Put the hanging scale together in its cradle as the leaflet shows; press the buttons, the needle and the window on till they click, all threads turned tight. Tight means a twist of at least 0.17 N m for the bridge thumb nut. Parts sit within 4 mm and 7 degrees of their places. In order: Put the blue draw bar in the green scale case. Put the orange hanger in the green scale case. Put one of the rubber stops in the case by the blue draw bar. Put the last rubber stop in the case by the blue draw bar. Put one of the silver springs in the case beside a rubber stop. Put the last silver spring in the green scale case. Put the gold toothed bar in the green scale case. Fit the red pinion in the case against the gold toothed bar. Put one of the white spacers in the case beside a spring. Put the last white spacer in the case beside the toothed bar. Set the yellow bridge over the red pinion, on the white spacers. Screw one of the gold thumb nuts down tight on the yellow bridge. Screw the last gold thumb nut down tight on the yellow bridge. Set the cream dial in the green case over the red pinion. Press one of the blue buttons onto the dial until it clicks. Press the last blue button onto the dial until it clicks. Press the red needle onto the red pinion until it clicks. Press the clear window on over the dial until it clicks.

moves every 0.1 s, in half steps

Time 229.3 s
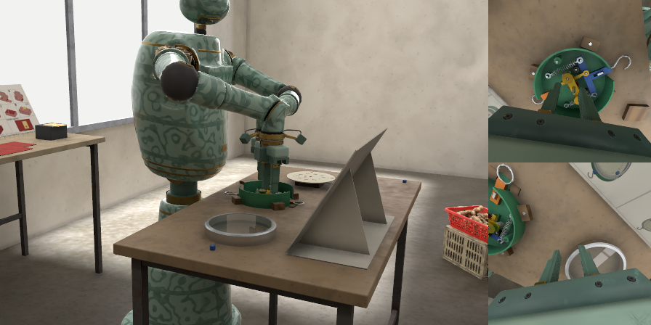C512 R521589597500600501550501413034e465513555 L517594642500600498453502589034e540534713

R552506618499466498500 L546498585500474500500
R552506618500466500500e616512554 L555498600502470499500
R552506618500464500500 L558500610503468501500
R550504619500464500500 L559500611503466501500e524496618
R550504619500464500500 L560500613501464502500
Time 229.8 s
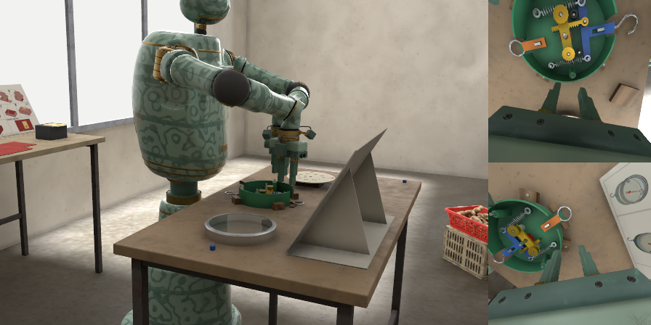C512 R535591628499600500575500434034e494517570 L531593668500600498431501573034e549532739

R552504618502464499500 L559500614501464502500
R552506618502464499500 L559500611502466499500
R551506616501466497500 L559500611502468499500
R550506615501466497500 L558500610503466501500
R548504609502468499500 L558500610503466501500
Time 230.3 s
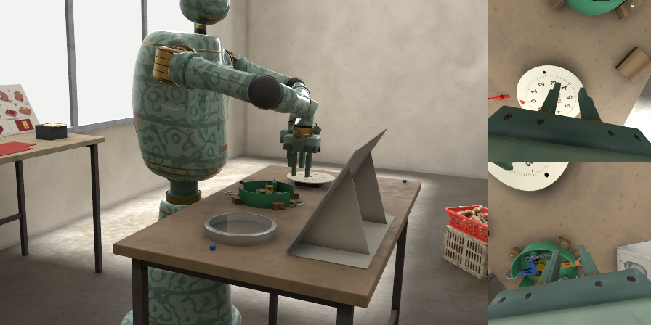C512 R548593660500600500592500461034e515521597 L547594697500600499412501548034e547528770

R543506595500470500500 L556500606503468501500
R535508579501476497500 L553500601500470500500
R528510563501482497500 L545500587500472500500
R519512544502486499500 L540502574502476499500
R513514525502492499500 L532506558502482499500
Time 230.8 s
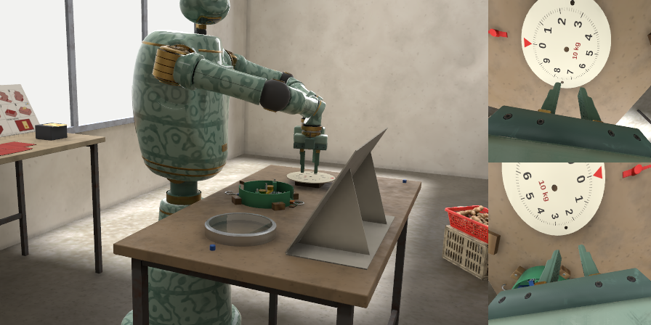C512 R556594679500600500598500480034e521525618 L560594721500600499403500524034e539524790

R506512510501496497500 L523510542500488500500
L512512523500492500500
R500502500500500500500 L504510511
L502506503
hold
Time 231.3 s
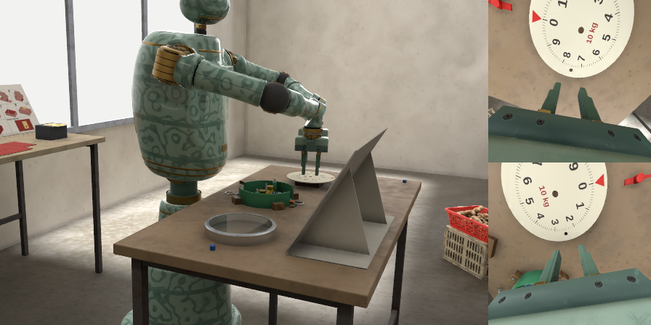C512 R557597681500600500599500483034e521526620 L565597729500600500401500516034e536524794

R499498498
hold
hold
hold
R498512501 L500512500
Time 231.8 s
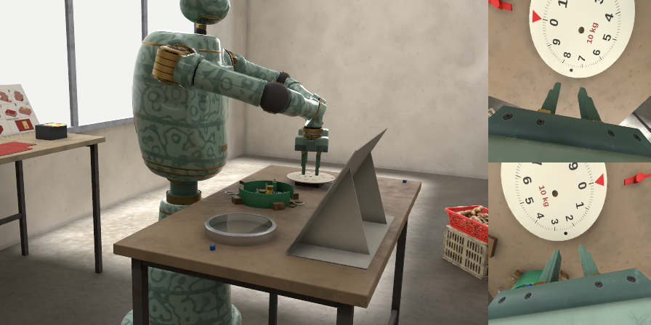C512 R557597681500600500599500483034e521526620 L565597729500600500401500516034e536524794

R496526500 L500524500
R496536500 L500536500501500502500
R497538499 L501538497
R499530503 L498530497
R500518507 L499516494
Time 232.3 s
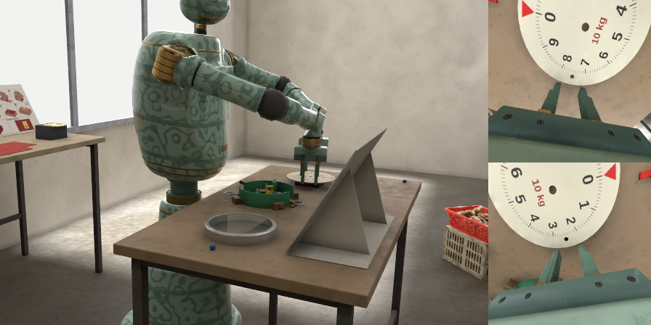C512 R557605682500600500599500483034e519531621 L565605728499600500401499516034e536528792

R501508509 L497508490
R500502512 L497502488
R502498511 L498498489
R500498516 L496498486
R500498516 L495498484
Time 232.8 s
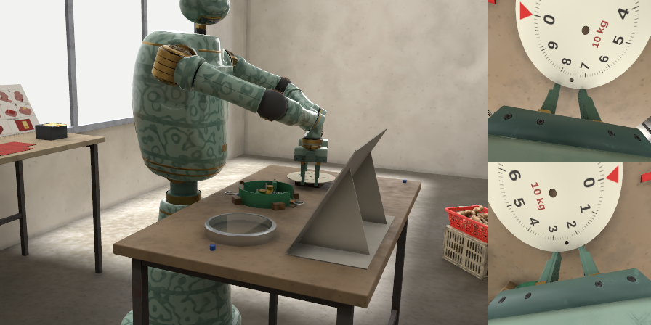C512 R557606683500600498599500483034e519532624 L565606727500600502401500515034e537529790

hold
hold
R500488516 L494488482
R499476517 L494478482
R498462515 L492464479
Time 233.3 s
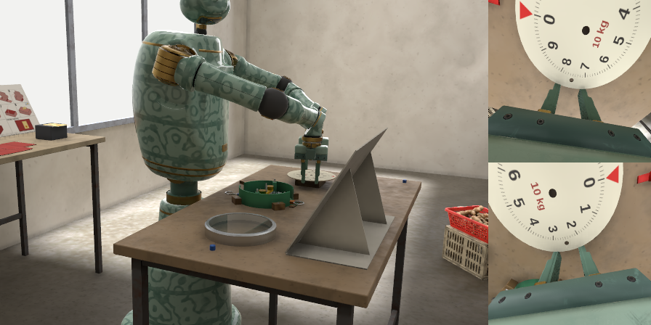C512 R557604683500600497599500483034e520531624 L565604727500600502401500515034e538528790

R493454511 L487454475
R484446500506502499500 L483446464494506501500
R473444490 L476446452494508501500
R461452474507504500500 L465454437494508501500
R451464464507506500500 L457464423494510501500
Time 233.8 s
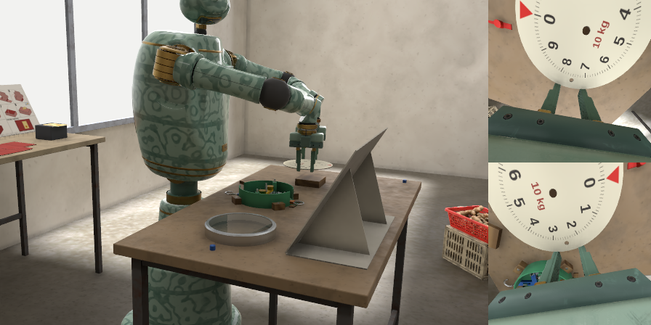C512 R551592675500600497598499480034e520523614 L560592720501600503402501518034e540524788

R445478454507508500500 L452476415494512501500
R440488450507508500500 L447488411493512504500
R440492450507508500500 L446494409493512504500
R440494450505508501500 L446496409494512501500
R441496449505508501500 L446496409492512502500
